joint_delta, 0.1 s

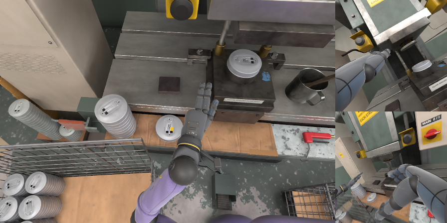R joints 125 31 -29 115 90 -91 105, 417 -71 459, -3 86 -51, 99 9 10, 83, tips 17 -11 104, 26 92 107, 7 92 107. L joints 64 68 6 122 66 -67 36, 568 379 328, 70 -25 -67, -69 -3 -72, 27, tips 51 -88 64, 26 -131 84, 7 -131 84. Torso joints 116. Camera 297 463 854, 45 5 -89, 9 -100 -1

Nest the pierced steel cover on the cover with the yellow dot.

R500500500501500500500500 L621438332481396482547501t500500500i500500500m500500500
